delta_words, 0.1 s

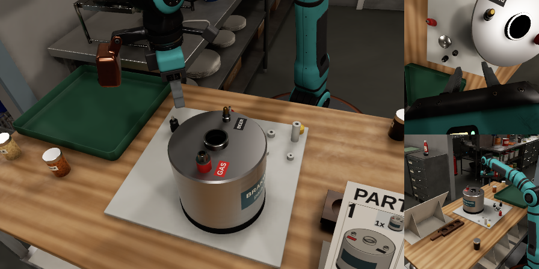R -98 399 536, 0 100 0, 19 0 -98, 46. Base. Camera 652, -8 70 71, 99 11 0

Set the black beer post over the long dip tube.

R left 14 down 45 away 47 ccw 31 B500500500
